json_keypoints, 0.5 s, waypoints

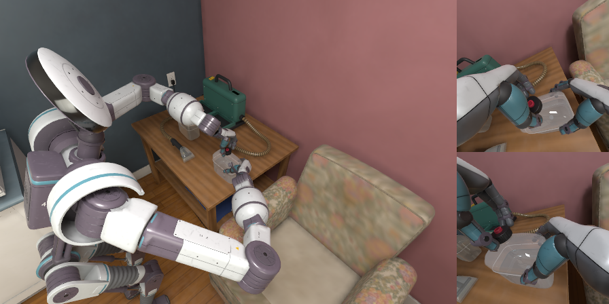R 721 -8 811, -5 79 -61, 100 6 0, 91, tips 22 3 155, 30 116 156, 6 114 155. L 720 42 904, -1 -3 -100, -96 -27 2, 58, tips 21 -19 154, 30 -97 154, 6 -98 155. Base. Camera 119 -726 1797, 45 57 -68, 79 -62 0
{"right": {"points": [727.0, -103.3, 883.6, 665.6, -11.6, 810.8, 776.4, -4.8, 810.6], "thumb": [21.6, 3.3, 155.3], "index": [29.9, 115.5, 155.7], "middle": [6.0, 114.0, 154.5]}, "left": {"points": [721.7, 45.7, 1024.0, 682.4, 31.8, 904.9, 757.7, 53.1, 903.2], "thumb": [21.3, -18.7, 153.5], "index": [29.7, -97.2, 154.5], "middle": [6.0, -97.5, 154.6]}, "base": [0.0, 0.0, 0.000]}

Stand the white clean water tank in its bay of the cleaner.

{"right": {"points": [727.3, -103.3, 880.8, 672.6, -11.4, 808.0, 768.9, -5.2, 807.5], "thumb": [20.6, 32.4, 155.4], "index": [29.6, 93.5, 156.7], "middle": [6.0, 100.3, 153.5]}, "left": {"points": [722.7, 43.7, 1025.0, 693.3, 16.6, 905.3, 751.3, 69.0, 904.7], "thumb": [21.0, -18.1, 153.5], "index": [30.1, -97.9, 154.5], "middle": [5.8, -97.9, 154.5]}, "base": [-0.1, -0.2, 0.000]}
